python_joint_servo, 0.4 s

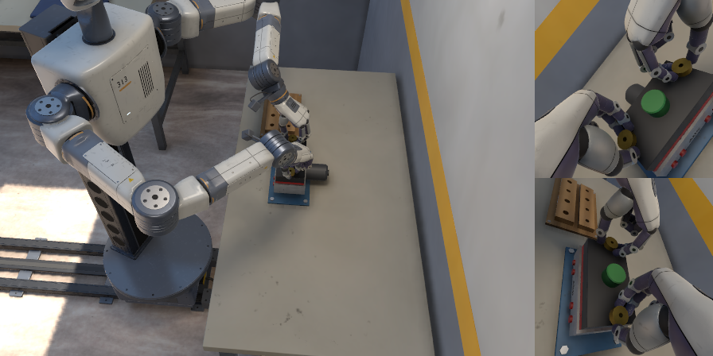R joints 81 15 -89 82 92 -52 -19, 546 93 106, 0 0 -100, 15 99 0, 17, tips 13 31 123, 23 64 125, 6 62 124, -10 40 64, -21 39 58. L joints 81 61 -94 127 44 -72 75, 495 216 106, -1 1 -100, -100 -1 1, 20, tips 17 -28 125, 24 -63 125, 6 -64 125, -10 -40 66, -22 -39 59. Torso joints 722. Base. Camera 877 -721 1144, -28 57 -77, 89 45 0
right.servo_j([1.408, 0.268, -1.547, 1.427, 1.607, -0.912, -0.328])
right.gripper.move(0.017)
right.move_thumb(0.013, 0.031, 0.123)
right.move_index(0.023, 0.064, 0.125)
right.move_middle(0.006, 0.062, 0.124)
right.move_ring(-0.010, 0.040, 0.064)
right.move_little(-0.021, 0.039, 0.058)
left.servo_j([1.409, 1.070, -1.633, 2.221, 0.765, -1.248, 1.312])
left.gripper.move(0.020)
left.move_thumb(0.017, -0.028, 0.125)
left.move_index(0.024, -0.063, 0.125)
left.move_middle(0.006, -0.064, 0.125)
left.move_ring(-0.010, -0.040, 0.066)
left.move_little(-0.022, -0.039, 0.059)
torso.move(0.722)
base.move(0.000, 0.000, 0.000)

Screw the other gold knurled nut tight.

right.servo_j([1.458, 0.269, -1.637, 1.641, 1.026, -0.971, 0.750])
right.gripper.move(0.002)
right.move_thumb(0.019, 0.054, 0.116)
right.move_index(0.022, 0.052, 0.121)
right.move_middle(0.006, 0.054, 0.121)
right.move_ring(-0.010, 0.040, 0.060)
right.move_little(-0.020, 0.040, 0.055)
left.servo_j([1.517, 1.185, -1.739, 2.101, 1.190, -0.789, 0.421])
left.gripper.move(0.003)
left.move_thumb(0.016, -0.045, 0.120)
left.move_index(0.023, -0.056, 0.123)
left.move_middle(0.006, -0.056, 0.122)
left.move_ring(-0.010, -0.040, 0.063)
left.move_little(-0.021, -0.039, 0.056)
torso.move(0.721)
